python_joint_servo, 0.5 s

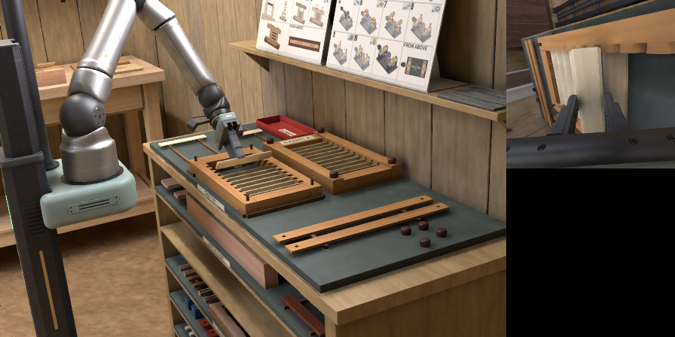R joints -42 38 -37 129 -47 39 52, 419 -106 83, 0 -77 -64, 0 64 -77, 33. Torso joints 480. Base. Camera -214 -1687 640, 37 87 -33, 91 -42 -8
arm.servo_j([-0.733, 0.664, -0.649, 2.254, -0.822, 0.680, 0.904])
arm.gripper.move(0.033)
torso.move(0.480)
base.move(0.000, 0.000, 0.000)

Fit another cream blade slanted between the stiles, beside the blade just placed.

arm.servo_j([-0.741, 0.688, -0.634, 2.250, -0.809, 0.672, 0.924])
arm.gripper.move(0.000)
